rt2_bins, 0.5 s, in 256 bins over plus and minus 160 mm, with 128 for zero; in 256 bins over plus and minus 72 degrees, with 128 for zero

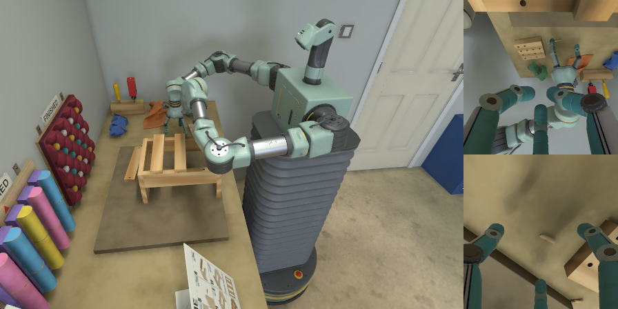R 503 -433 64, 0 1 -100, -99 -16 0, 107, tips 0 -61 152, 53 30 152, -53 31 152. L 435 -217 305, -6 -69 -72, 89 29 -35, 18, tips 0 17 146, 15 -8 146, -15 -8 146. Base. Camera 555 828 900, -22 -75 -63, -97 24 6

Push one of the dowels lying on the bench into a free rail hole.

0 128 128 128 128 128 128 0 128 124 127 130 129 127 126 129 127 128 128 128 128 128 128 222 128 128 128 128 128 128 128 128 128 128 128 128
